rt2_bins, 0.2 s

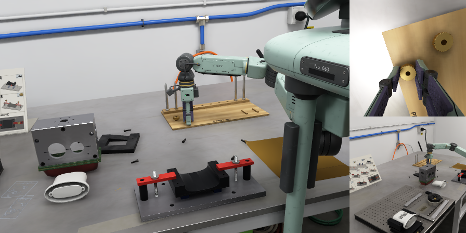R 754 212 30, 0 0 -100, 96 -27 0, 28. Base. Camera -461 563 516, 91 -22 -35, -25 -97 -6

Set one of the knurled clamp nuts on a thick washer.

0 126 128 141 128 128 130 216 128 128 128
